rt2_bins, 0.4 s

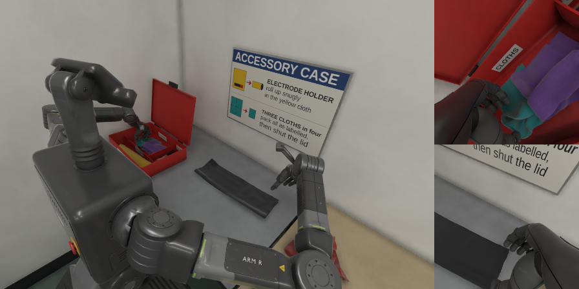R 543 -260 984, -17 39 -91, 98 11 -14, 59, tips 15 10 124, 21 84 126, 4 84 125, -13 84 122, -28 87 110. L 434 578 855, -16 26 -95, -99 -10 14, 48, tips 15 -15 124, 21 -78 125, 4 -78 125, -13 -79 122, -28 -82 110. Base. Camera -92 -469 1559, 64 54 -55, 67 -74 5

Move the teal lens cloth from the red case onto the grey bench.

0 128 128 128 128 128 128 98 128 128 128 128 128 128 128 128 128 128 128 128 128 128 128 127 129 123 128 128 128 127 128 128 128 128 128 128 128 128 128 128 128 128 128 128 128 128 128 128
